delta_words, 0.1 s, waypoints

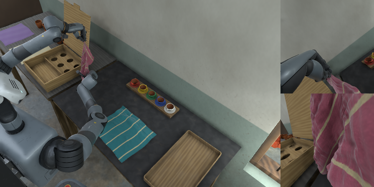R -372 1098 1176, -61 70 38, 53 0 85, 0, tips 7 47 120, 23 37 119, 6 57 129, -13 47 121. L -333 788 1179, 21 95 21, -68 30 -67, 0, tips 14 -40 124, 23 -47 124, 6 -48 125, -13 -47 121. Base. Camera 1945, 0 73 68, 100 0 0

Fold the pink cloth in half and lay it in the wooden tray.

R left 1 tipaway 0t515532481i499489493m500477487r500501500 L up 1t506476490i499511495m500507496r500500500 B500500500
